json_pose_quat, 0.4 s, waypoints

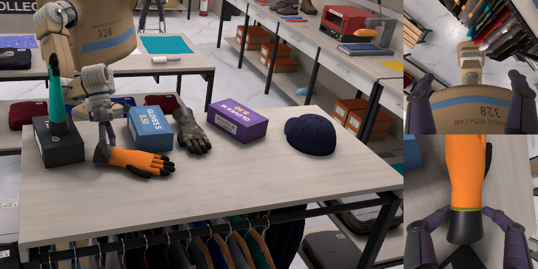R 496 -568 38, 44 -29 -85, 32 -84 45, 50, tips 0 -39 146, 0 28 146. L 285 -7 278, 0 0 -100, 0 -100 0, 126, tips 0 75 146, 0 -74 147. Camera 1145 -1428 747, -33 80 -50, 89 44 10
{"right": {"position": [0.496, -0.568, 0.038], "rotation": [0.197, 0.939, 0.207, 0.188], "gripper": 0.050, "thumb": [0.000, -0.039, 0.146], "index": [0.000, 0.028, 0.146]}, "left": {"position": [0.285, -0.007, 0.278], "rotation": [0.001, -1.000, 0.000, 0.001], "gripper": 0.126, "thumb": [0.000, 0.075, 0.146], "index": [0.000, -0.074, 0.147]}}

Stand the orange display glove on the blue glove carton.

{"right": {"position": [0.495, -0.567, 0.043], "rotation": [0.194, 0.939, 0.213, 0.189], "gripper": 0.109, "thumb": [0.000, -0.070, 0.144], "index": [0.000, 0.056, 0.147]}, "left": {"position": [0.285, -0.006, 0.277], "rotation": [0.001, -1.000, 0.000, 0.000]}}
